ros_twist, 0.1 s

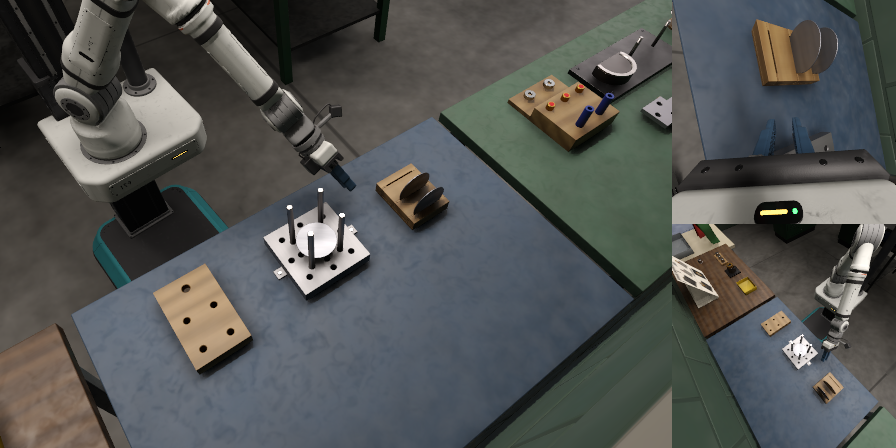R 587 332 72, 61 30 -73, 79 -19 58, 23. Base. Camera 1067 -144 960, -39 37 -84, 65 76 2

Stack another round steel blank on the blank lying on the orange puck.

twist: {linear: {x: 0.107, y: 0.094, z: 0.017}, angular: {x: 0.29, y: 0.67, z: 0.24}}
gripper: {position: 0.023}
cmd_vel: {linear: {x: 0.000, y: 0.000}, angular: {z: 0.00}}
